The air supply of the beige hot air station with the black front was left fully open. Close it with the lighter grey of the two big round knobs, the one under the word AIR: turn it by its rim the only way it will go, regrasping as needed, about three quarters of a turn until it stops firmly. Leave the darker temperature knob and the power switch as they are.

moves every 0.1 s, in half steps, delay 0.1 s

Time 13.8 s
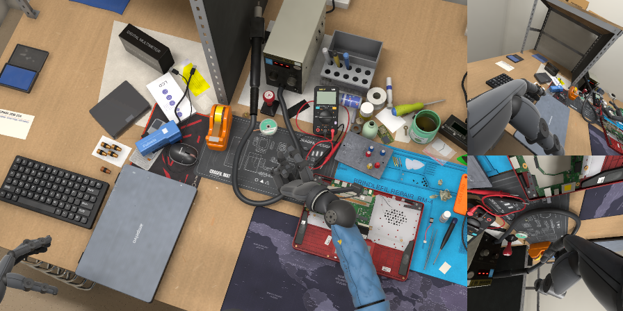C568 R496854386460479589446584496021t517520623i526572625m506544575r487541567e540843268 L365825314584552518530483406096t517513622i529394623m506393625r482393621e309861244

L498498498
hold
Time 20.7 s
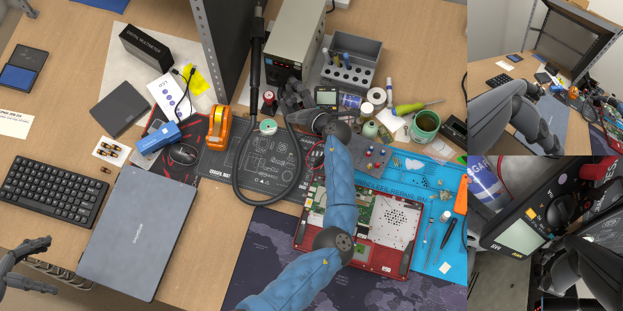C568 R501870441462485591451587494010t517527623i525565624m506544574r487541566e521839322 L365825315584552518530482406096t517513622i529394623m506393625r482393621e309862245

R498498498503500505500t500498501i500502501
R500496498500502498500t501506499i500494498m500500499r500501499
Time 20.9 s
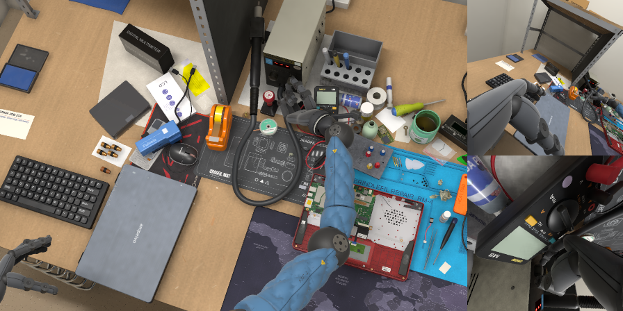C568 R501870441462481591448585496011t517527624i525565625m506544575r487540567e519841323 L365825315584552518530482406096t517513622i529394623m506393625r482393621e309862245

R498494498495502485500t502514496i499487495m500500497r500500497
R498492498485502467500t502523493i498478492
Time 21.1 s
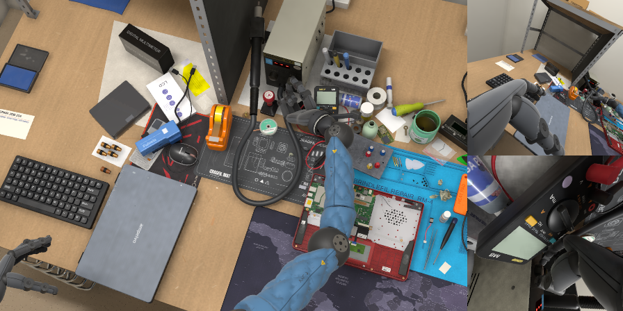C568 R502870441462483591450586496009t517528623i525563624m506544574r487540566e519841323 L365825315584552518530483406096t517513622i529394623m506393625r482393621e309862245

R496490497480502452500i498480493m500500497r500500497
R497490495476502439500m500500497r500500497
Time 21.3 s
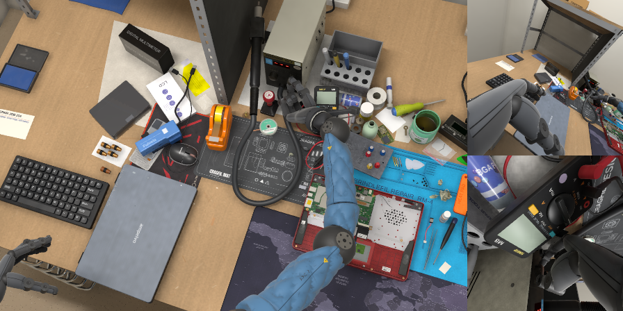C568 R501870441461494592464593490007t516529623i525561624m506544572r487540564e522837323 L365825315584552518530483406096t517513622i529394623m506393625r482393621e309862245

R495490495474502430500t503521493m500500497r500500497
R494490497471498422500m500500497r500500497
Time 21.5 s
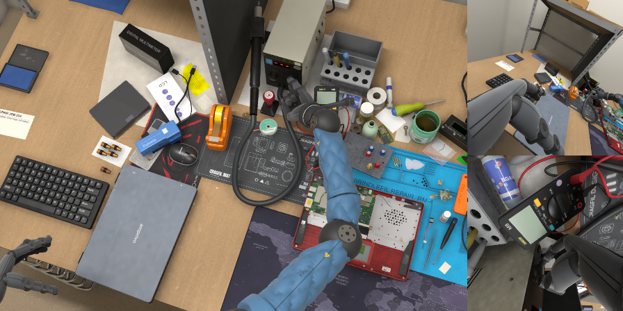C568 R501870441463512592487598482007t516529623i525561624m506544570r487540562e524829324 L365825315584552518530483406096t517513622i529394623m506393625r482393621e309862245

R494490499468494415500m500500497r500500497
R494490501463490410500
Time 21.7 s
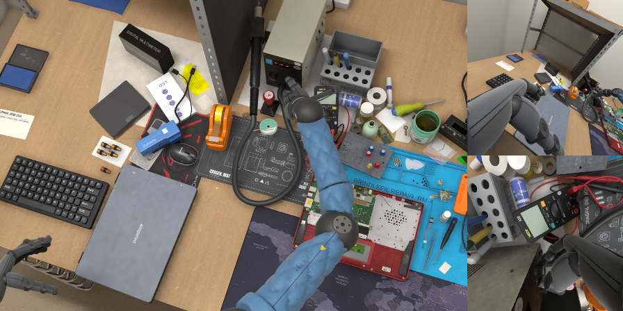C568 R501870441468532589518594472007t516529623i525561624m506544569r487540560e523825328 L365825315584552518530483406096t517513622i529394623m506393625r482393621e309862245

R494490501457488407500m500500497r500501498
R491488503456486413500
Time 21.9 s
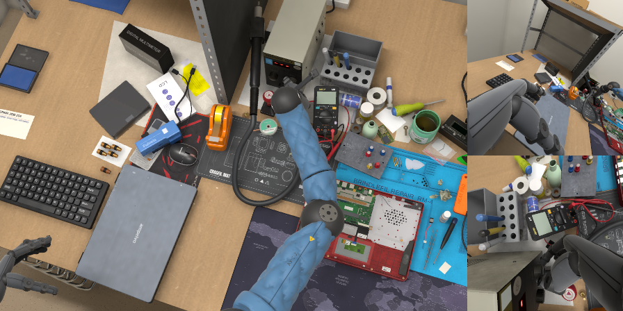C568 R502870441480554582550578462007t516529623i525561624m506544567r487540559e515823334 L365825314584552518530483406096t517513622i529394623m506393625r482393621e309862245

R491490503456486425500i499484493m500500497r500501498
R494490501465490445500t501510497i499492497m500500499r500500499
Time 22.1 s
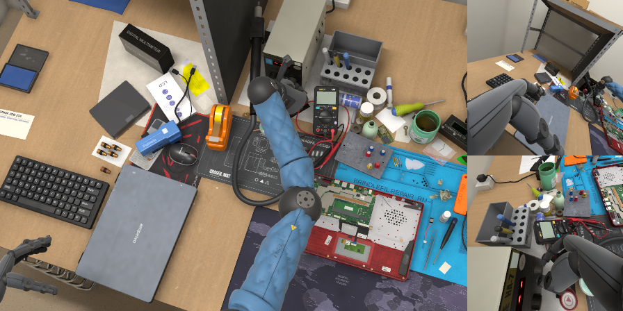C568 R502870441495570571573551454007t516529623i525561624m506544565r487541558e504821341 L365826315584552518530482406096t517513622i529394623m506393625r482393621e309862245

R494492499477494468500t500499500i500499500m500500502r500499501
R496494497489498484500i500501500
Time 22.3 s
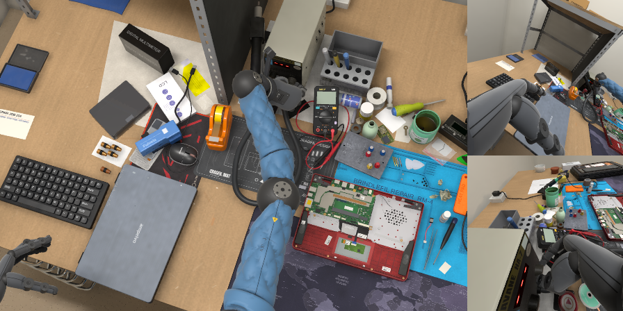C568 R502870441507578563582532452008t516529623i525562624m506544564r487541557e493820346 L365826315584552518530482406096t517513622i529394623m506393625r482393621e309862245

R497494495t500498500
R497496493504500503500t500498500i500501500
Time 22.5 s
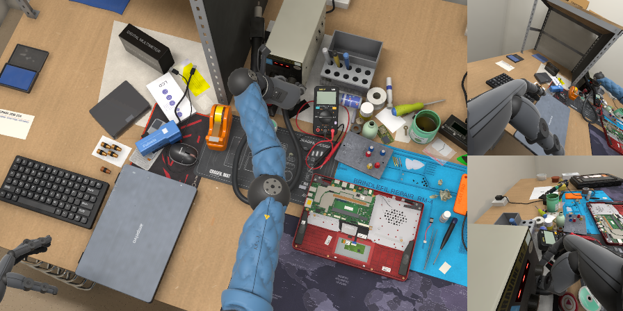C568 R502870441510579560583527452010t516527623i525563625m506544567r487540559e488819348 L365825315584552518530483406096t517513622i529394623m506393625r482393621e309862245

R498498489510502512500t500496500i500502500
R500502490521506532500t500494500i500507500m500500503r500500503
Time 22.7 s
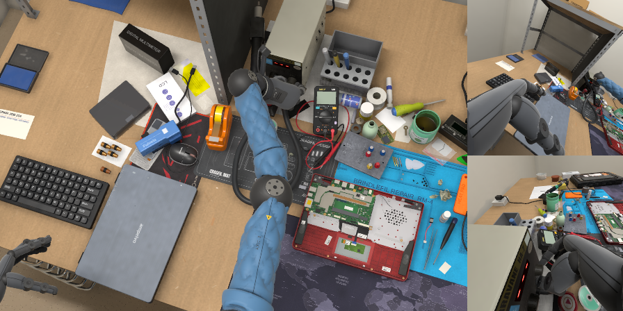C568 R501870441508578562583530452011t516526623i525564625m506544567r487540559e489819347 L365825315584552518530483406096t517513622i529394623m506393625r482393621e309862245

R504504490536510559500i501508500m500500505r500500505
R506504491547514579500t501498500m500500506r500500506
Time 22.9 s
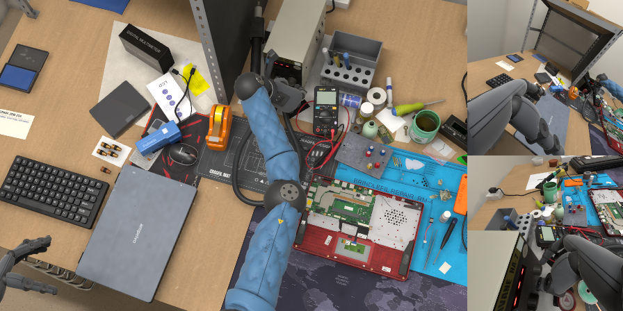C568 R501870441498572569575547453017t516523623i525568625m506544568r487540560e496820345 L365825315584551518530482406096t517513622i529394623m506393625r482393621e309862245

R506502491549516592500i500502500m500500505r500500505
R503502494543512593500
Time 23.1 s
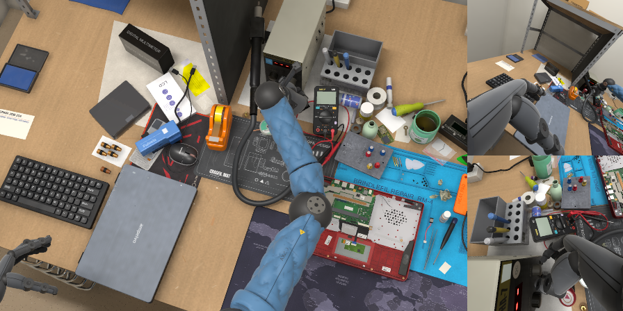C568 R501871440482555581552576461020t517521623i526572625m506544572r487540564e509822338 L365825314584552518530483406096t517513622i529394623m506393625r482393621e309862245

R501500496534508585500i500499500
R501500496529504578500t500502500i500498500m500500501r500500501
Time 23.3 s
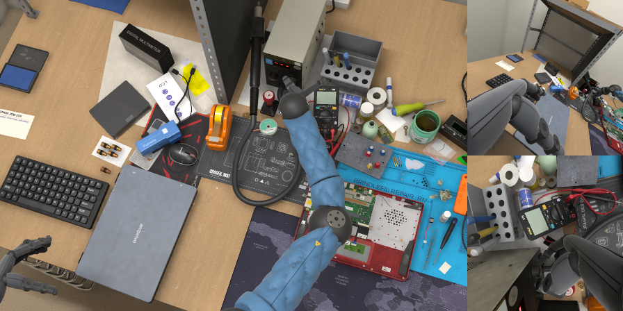C568 R501871440470535589521593471020t517522623i526572625m506544574r487540566e519824331 L365825314584552518530483406096t517513622i529394623m506393625r482393621e309862245

R503500496528500572500t500503500i500497500e518538467
R505500497527498568500t500510498i499491498m500500498r500500498
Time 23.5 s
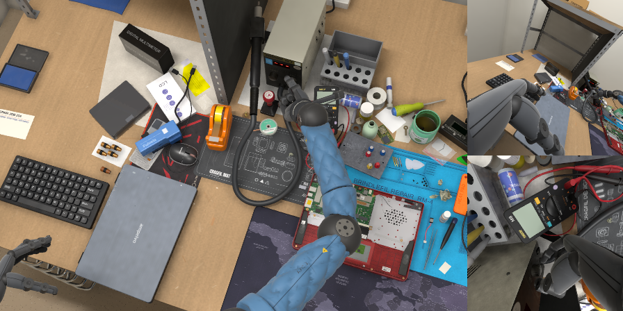C568 R500871440464516592493598480018t517523623i526571625m506544575r487540567e524825326 L365825315584552518530482406096t517513622i529394623m506393625r482393621e309862245

R505502497526498561500t500502500i500497500m500500501r500501500
R504500499522498550500t500504499i500496499m500500499r500500499
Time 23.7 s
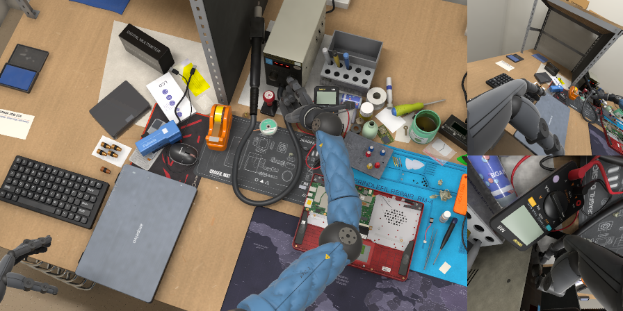C568 R501870440461498592468594488011t517527623i525566624m506544574r487540566e525831323 L365825315584552518530482406096t517513622i529394623m506393625r482393621e309862245

R502502498514498535500t501508498i500492498m500500497r500500498
R500500500509498518500t502517496i499484495r500500497
